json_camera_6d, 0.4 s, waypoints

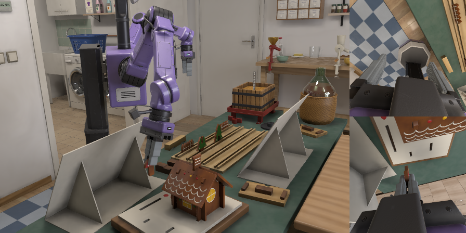R -71 131 983, -20 98 5, 71 18 -68, 8. L 71 -252 1889, 4 96 29, 19 27 -94, 94. Camera 625, -4 -96 -29
{"right": {"position": [-0.071, 0.131, 0.983], "rotation": [0.671, 0.097, 0.735, 0.714, 0.184, -0.676], "gripper": 0.008}, "left": {"position": [0.071, -0.252, 1.889], "rotation": [0.981, -0.093, 0.171, 0.190, 0.273, -0.943], "gripper": 0.094}}

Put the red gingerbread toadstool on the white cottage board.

{"right": {"position": [-0.088, 0.214, 0.967], "rotation": [0.659, 0.103, 0.745, 0.724, 0.178, -0.666], "gripper": 0.009}, "left": {"position": [0.071, -0.252, 1.888], "rotation": [0.980, -0.094, 0.173, 0.192, 0.278, -0.941], "gripper": 0.094}}
